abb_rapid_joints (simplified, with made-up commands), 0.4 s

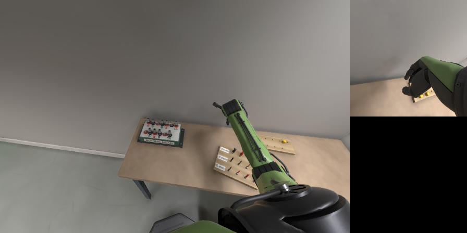R joints 15 35 91 -88 62, 507 -474 143, 1 -3 -100, 40 -91 3, 20, tips 15 29 125, 24 64 125, 7 64 125, -10 40 66. Torso joints 823. Base. Head -17 49. Camera 123 -22 755, 63 -20 -75, -30 -96 0
MoveAbsJ [14.6,35.0,90.6,-87.9,62.3], v10, fine, tool0;
g_MoveTo 20.0;
Set_thumb [15.3,29.2,124.6];
Set_index [24.0,64.3,125.3];
Set_middle [6.6,64.1,124.8];
Set_ring [-9.8,40.2,66.1];
Set_torso [822.7];
Set_base [0.0,0.0,0.0];
Set_head [-17.2,48.7];

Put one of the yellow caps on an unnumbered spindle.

MoveAbsJ [14.3,35.3,91.0,-88.0,62.6], v300, fine, tool0;
g_MoveTo 20.5;
Set_thumb [15.4,29.2,124.6];
Set_index [24.0,64.4,125.3];
Set_middle [6.6,64.2,124.8];
Set_ring [-9.8,40.2,66.2];
Set_base [28.0,-2.4,-10.4];
Set_head [-17.0,48.7];
